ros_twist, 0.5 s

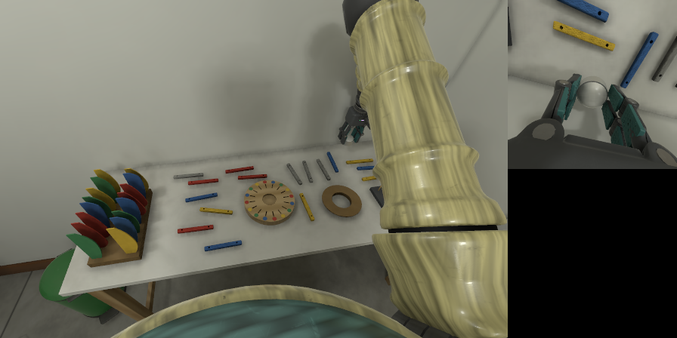R 791 -631 87, 10 -1 -99, 10 99 0, 49. Base. Camera 128 -22 729, 66 -18 -73, -26 -97 0

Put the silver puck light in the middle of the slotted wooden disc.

twist: {linear: {x: -0.062, y: 0.142, z: 0.010}, angular: {x: 0.00, y: 0.00, z: 0.00}}
gripper: {position: 0.039}
cmd_vel: {linear: {x: 0.000, y: 0.000}, angular: {z: 0.000}}
